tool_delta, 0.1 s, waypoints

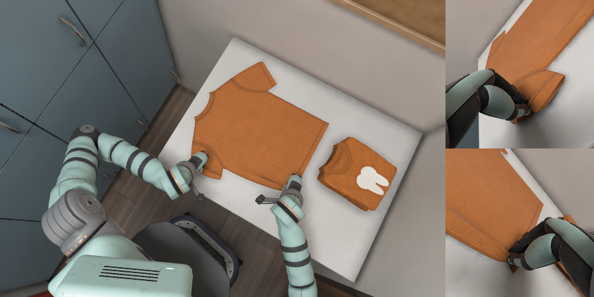R 207 1132 147, 0 100 0, 50 0 86, 0, tips 13 30 105, 18 42 105, 4 41 105. L -68 1132 214, 0 100 0, -50 0 -86, 0, tips 11 -32 105, 17 -41 105, 3 -41 105. Base. Camera 1146, 0 97 23, 100 0 0

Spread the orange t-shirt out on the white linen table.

R500501503501500500501t505537480i497477487m500488493 L500497498500500500500t506464480i498522488m502510494 B500500500
